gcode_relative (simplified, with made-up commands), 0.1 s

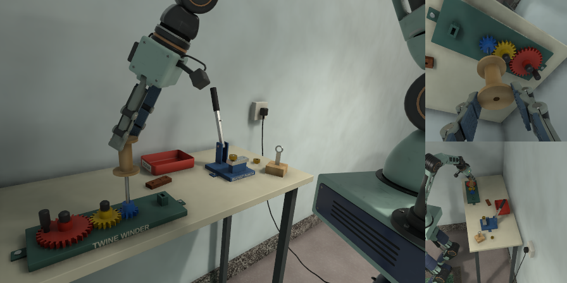R 227 505 191, 16 42 -89, -93 36 1, 47. Camera -257 454 316, 93 -23 -27, -23 -97 5

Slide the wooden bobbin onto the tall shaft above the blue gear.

G91 G1 X0.1 Y-0.2 Z-0.4 A0.5 B-0.2 C0.0 S37.4
